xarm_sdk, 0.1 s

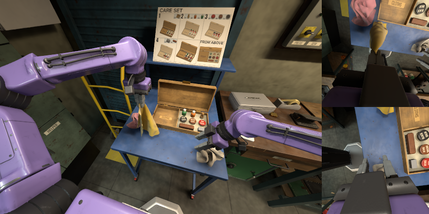R 405 -77 960, 0 50 -87, 100 2 1, 43. L 447 205 1092, 0 0 -100, 2 -100 0, 5. Base. Camera 129 23 1412, 70 20 -69, 27 -96 0
right.set_servo_cartesian([405.4, -76.9, 960.0, 179.6, -29.8, 91.3])
right.set_gripper_position(387)
left.set_servo_cartesian([446.8, 204.7, 1091.9, -180.0, 0.0, 0.9])
left.set_gripper_position(46)
base.move(0.0, 0.0, 0.0)

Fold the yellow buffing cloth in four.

right.set_servo_cartesian([405.3, -76.9, 960.1, 179.6, -29.9, 91.3])
left.set_servo_cartesian([446.9, 204.6, 1091.9, -179.9, 0.0, 0.9])
left.set_gripper_position(0)
base.move(0.1, 0.0, 0.0)
